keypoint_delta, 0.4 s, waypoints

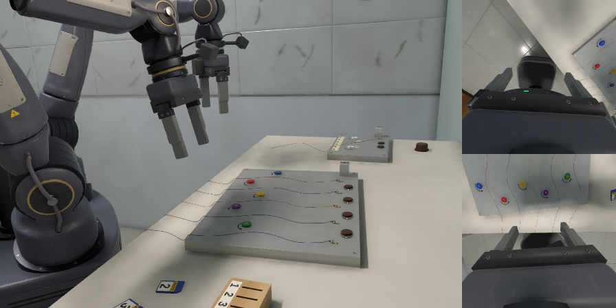R -81 172 697, 23 97 -9, -31 -1 -95, 89. L -49 145 971, 0 100 0, 39 0 -92, 110. Camera 1096, -2 27 96, 100 6 0

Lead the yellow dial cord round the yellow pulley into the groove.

R394641560572451406602453520 L501501500500499500500499500
